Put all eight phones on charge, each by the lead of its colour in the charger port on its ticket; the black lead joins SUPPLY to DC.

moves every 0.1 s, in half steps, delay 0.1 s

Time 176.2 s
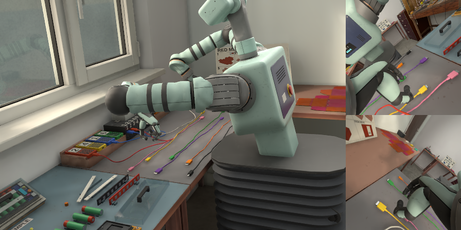C517 R525617700505599516594501465009t515524590i514555591m506536562e565544690 L469623574492598484410499545010t515477591i514445592m505464562e456569522

hold
hold
hold
R502500499 L502500499
R502516499 L502510499
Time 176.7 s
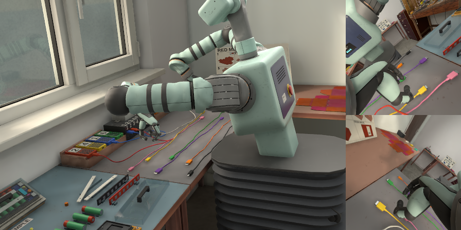C517 R525617699505598517594501465009t515524590i514555591m506536562e565544690 L469624573492598485410499545010t515477591i514445592m505464562e456569522

R501534497 L502522499
R501544497 L500528500
R502548499 L498532501
R503548501 L500532500
R503548501 L502530499501500502500
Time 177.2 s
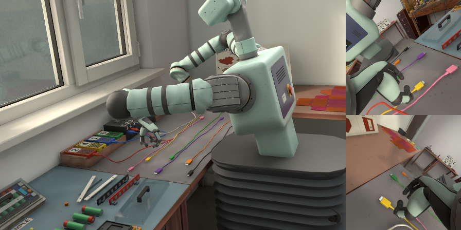C517 R525628699505598517594501465009t515524590i514555591m506536562e562549691 L468631574492598485410500545010t515477591i514445592m505464562e456572523

R502546499 L502530499
R502540499 L500526500
R501520497 L500514500
hold
R503496497
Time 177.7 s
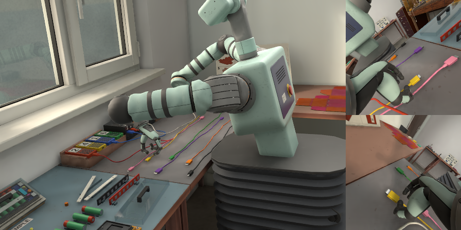C517 R525639700505598517594501465009t515524590i514555591m506536562e559555691 L468638575491598485410499544010t515477591i514445592m505464562e457577525

hold
hold
hold
R499496498
hold
hold
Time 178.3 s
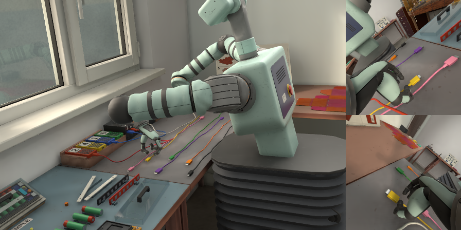C517 R525639700505598517594501465009t515524590i514555591m506536562e560555691 L468638575491598485410499544010t515477591i514445592m505464562e457577525

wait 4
R501498496 L501500497t500495499i501505500
L501500496
R501500496 L503502495
R499502496 L503502495i500502500
R498506494 L501506496
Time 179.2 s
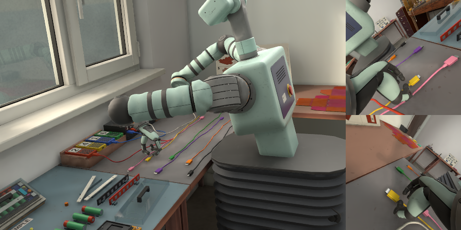C517 R525639700505598517594501465009t515524590i514555591m506536562e559555691 L468639574491598485410499544003t515472590i515449592m505464562e457577524

R500510494 L501512496502498499500t500502500
R501512496 L501514496t500497498i501507497m500500499
R501512497 L501514496t500500501i500501500m500499500
R501506497 Lt500496499i501504498
Lt500500501i500497501m500500501
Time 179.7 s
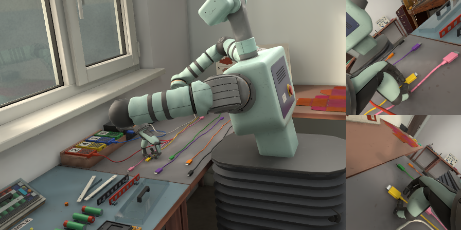C517 R524642699505598517593501464009t515524590i515555591m506536562e558557691 L468642574492599485410499544000t515471589i516453590m505464562e457579524

Rt500505499i501495499m500500498 Li499497501
Rt500510497i501491497m500500497 Lt499501502
Rt501516493i502486493 Lt500499501i500501501
Rt502523487i504481487m500500497 Lt499496501i500503501
Rt503523486i504481487m500500497 Lt500496501
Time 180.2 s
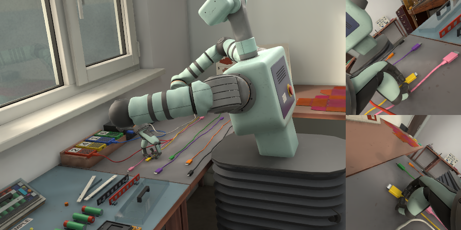C517 R524643699505598517593501465000t515532586i516546587m506536560e558558691 L468642574492599485410499544000t515470590i515452591m505464563e457580524

L501502497i501504501
Rt504521485i505481486m500500497 Lt500501500i500501500
Rt504523483i505479484 Lt501489493i502511493m500500498
Rt504523482i505478483m500500497 Lt503479485i504520484m500500497
Rt504523481 Lt505473478i506524478
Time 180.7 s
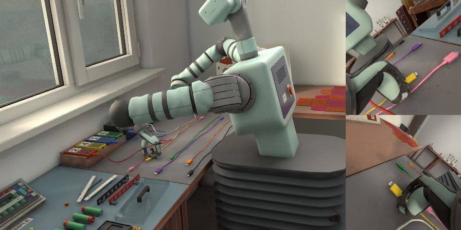C517 R524642699505598517593501464000t515535588i516546589m506536556e558558691 L468642574492599485410499544000t515467589i516455591m505464562e457580524

Rt505524480i506477481m500501498 Lm500500497
Lm500500497
Lt505474478
Rt505525479i506476480m500501499 Li506524478m500500497
hold
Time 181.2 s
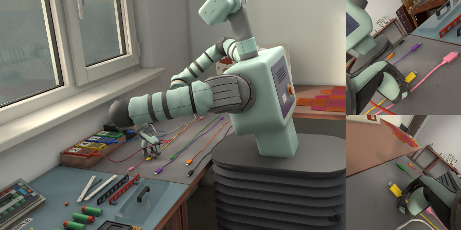C517 R524642699505598517593501464000t515535589i516546590m506537553e558558691 L468642574492599485410499544000t515466590i516455591m505464557e457580524

hold
Lt506473477m500500498
hold
hold
Li507525477m500499498
R502502499
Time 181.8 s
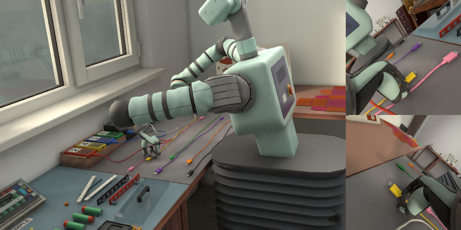C517 R524642699505598517593501464000t515535589i516546590m506538553e558558691 L468642574492599485410499544000t515466590i516455591m505464554e457579524

Rt505525478i506476478 L503500497
R502498499 L501498497
R502494499501498502500 L502494499500502500500
R500476494501492502500 L504474501500508500500
R496446489500484500500t505524479i506476479 L506444504500516500500t505474477
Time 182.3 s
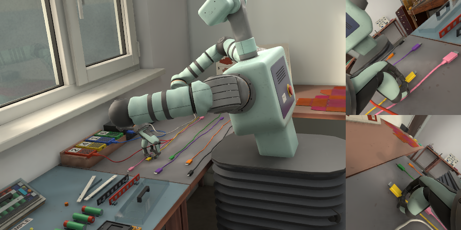C517 R524642699505598517594501466000t515535589i516546591m506538553e558557691 L468641574492599485411499545000t515465590i516455591m505463553e457579524

R488434477500476500500t504522483i505478483m500500499 L501434502501524502500t505477481i506523481m500499499
R476444462500468500500t503519487i504481487m500501498 L492446494500532500500t504480485i505520485m500499498
R462464450499464498500t503518488i504482488 L483464487499536498500t503484489i504517489
R452484445497466499500t502516490i503484490 L475480481499536498500t502485490i503515490
R449492441498466501500t503519486i504481486m500499501 L471490476502536499500m500500501
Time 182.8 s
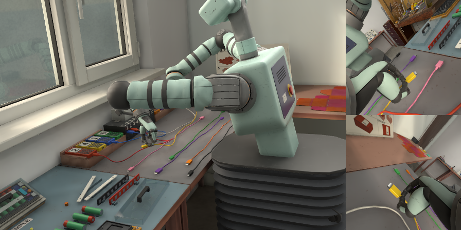C517 R517629690500599517600501493000t515535591i516546592m506539551e556549689 L466628573488599489426499568000t515466591i516455592m505462551e456566527

R449494441498464501500t503517488i504483487 L470492474502536499500
R450494441497466499500t502515490i503485489 L473490475500536500500
R452494440497466499500t503516489i504484488m500500501 L473490475500536500500
R450496441498466501500t502514491i503486491 L471492476499536498500
R449496441498466501500t502511493i503489493m500500501 L471492476499536498500
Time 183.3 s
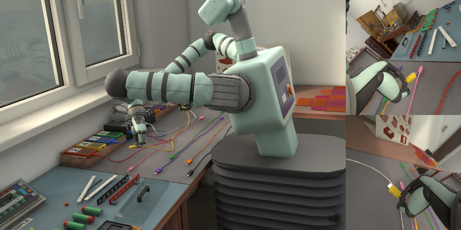C517 R502628674495599514597501526000t514534591i516546592m506538552e542548682 L457626567486599494454499589000t515467591i516455592m505462552e457557526

R449494441498464501500t501508495i502492495m500499502 L471492476500536500500
R450494441498464501500t501507496i501493496m500499503 L470492474500536500500
R451494443500466500500i501492495 L473492475499536498500
R449496443499466498500t502508495m500500502 L473492475499536498500
R449496443497466499500t502509495i502491494 L471492476500536500500
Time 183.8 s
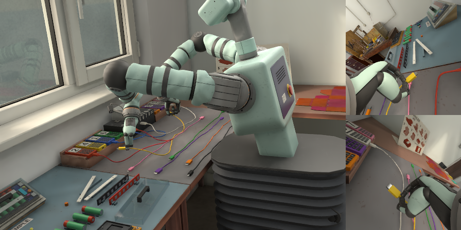C517 R488628658492599511582500557000t514534591i515546593m506537555e528547670 L449625561487599498488500599000t515467591i516455592m505462552e457549522

R451494443498464501500 L471492476500536500500e501490477
R451494443498464501500t502510494i502490494 L471492478500536500500
R449494443498466501500t502511494i502489493 L471490478499536498500
R449500450500468500500 L472492480499534498500
R448510458500470500500t502512492i502488492 L473496482500530500500
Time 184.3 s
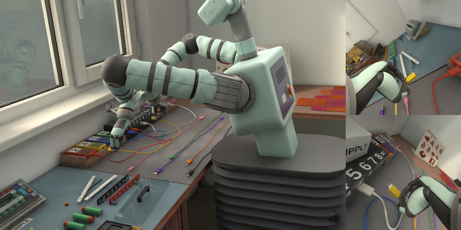C517 R473627642490599506559500581000t514534591i516546593m506537556e517547656 L440624555489599503523500597000t515467591i516455592m505462552e458544514

R454518476498480501500 L476498491500522500500
R467522496498492501500t503513492i503487492 L483500499
R482520508t503514491i503487491 L491500503
R494510506i503486491m500500501
R499502503t503515490i503486490 L503498501
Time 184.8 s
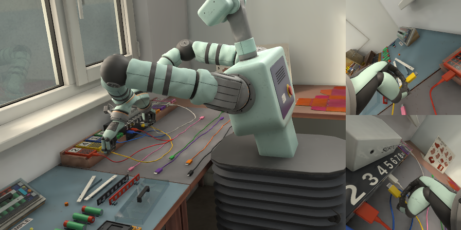C517 R463633638491599505549500587000t514534591i516546593m506537556e511552648 L434624553490599504535500594000t515467591i516455592m505462552e458544511

Ri503485490m500500499
Rt503516489i503485489m500500498
hold
Rm500500498
L503496501
R504498501
R505498503 L503494501
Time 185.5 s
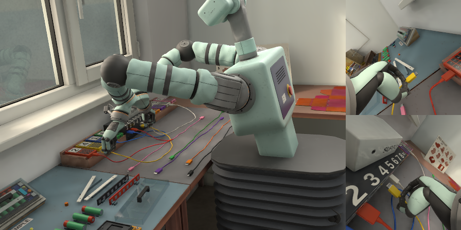C517 R462633639490599505549501587000t514534591i516545593m506537554e511553647 L434624553489599504534500594000t515467591i516455592m505462552e458544511

hold
L503496501
hold
hold
hold
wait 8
